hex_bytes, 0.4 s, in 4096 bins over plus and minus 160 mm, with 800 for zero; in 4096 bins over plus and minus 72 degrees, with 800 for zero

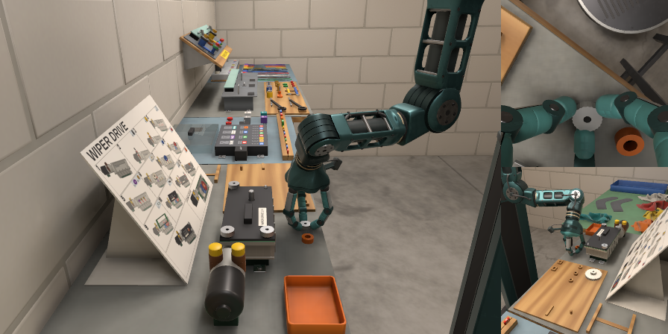R 118 462 763, 0 100 0, 10 0 -99, 21, tips 0 -17 152, 17 10 152, -17 10 152. Base. Camera 1329, -1 39 92, 100 2 0

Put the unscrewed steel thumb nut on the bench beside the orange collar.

800800800800800800C1080078480885B83C8077A683C807800800800
